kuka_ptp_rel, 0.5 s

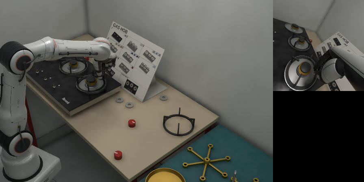R joints 15 8 106 29 51 -79, 640 -26 123, 3 8 -100, 90 44 6, 0, tips 21 54 176, 34 75 179, 10 75 177, -14 60 79, -31 60 72. Torso joints 367. Base. Camera -591 -940 1187, 69 39 -61, 49 -87 0

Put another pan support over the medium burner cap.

PTP_REL {A1 0.84, A2 1.16, A3 -0.48, A4 1.38, A5 1.32, A6 -1.74}
GRIP(2.9)
SET_thumb({thumb_x -4.0, thumb_y -36.8, thumb_z 16.1})
SET_index({index_x 4.5, index_y 21.4, index_z 8.7})
SET_middle({middle_x 1.6, middle_y 16.0, middle_z 7.8})
